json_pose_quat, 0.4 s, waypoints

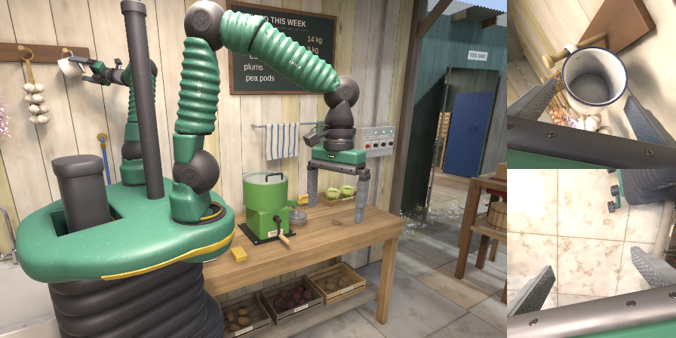R 284 -432 1401, 0 0 -100, 0 100 0, 110. L 26 798 1823, -62 76 20, 46 56 -69, 99. Base. Camera -230 -722 1643, 65 72 -25, 74 -67 -2
{"right": {"position": [0.284, -0.432, 1.401], "rotation": [0.001, 0.000, -1.000, 0.001], "gripper": 0.110}, "left": {"position": [0.026, 0.798, 1.823], "rotation": [0.775, -0.466, -0.425, -0.040], "gripper": 0.099}, "base": [0.000, 0.000, 0.000]}

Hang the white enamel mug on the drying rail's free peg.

{"right": {"position": [0.285, -0.433, 1.400], "rotation": [0.001, 0.000, -1.000, 0.000]}, "left": {"position": [0.071, 0.719, 1.798], "rotation": [0.776, -0.463, -0.426, -0.040], "gripper": 0.110}, "base": [0.000, 0.000, -0.001]}
